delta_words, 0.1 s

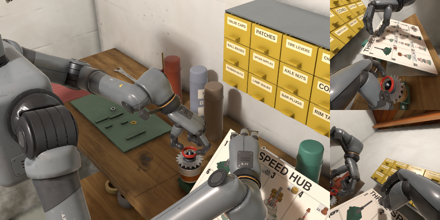R 150 649 815, 16 56 81, 8 -83 55, 12, tips 17 32 124, 25 61 124, 6 61 124, -14 61 121. L 35 746 934, 0 100 0, -95 0 32, 23, tips 17 -19 108, 26 -73 109, 6 -45 64, -13 -42 57. Base. Camera 1780, -3 54 84, 100 5 0

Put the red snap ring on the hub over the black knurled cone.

R right 0t500500500i500500500m500499500r500500500 L down 9 tipaway 0 close 15t501495499i500505498m500500501r500500501 B500500500
